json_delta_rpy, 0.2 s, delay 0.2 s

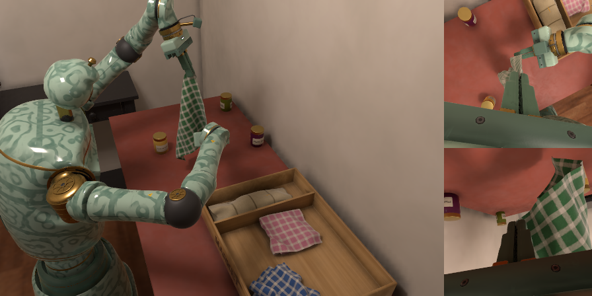R 560 -27 167, 17 79 -58, -98 20 -1, 2. L 520 13 408, 30 -22 -93, -62 -79 -2, 2. Base. Camera 239 -1020 906, 28 75 -60, 93 -35 -1

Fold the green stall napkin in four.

{"right": {"position": {"x": 1.1, "y": -5.1, "z": 2.6}, "rotation": {"roll": -1.0, "pitch": 0.5, "yaw": 0.5}, "grip": 0.01}, "left": {"position": {"x": 1.3, "y": 5.5, "z": -3.8}, "rotation": {"roll": -0.5, "pitch": -1.0, "yaw": 2.0}, "grip": 0.01}}
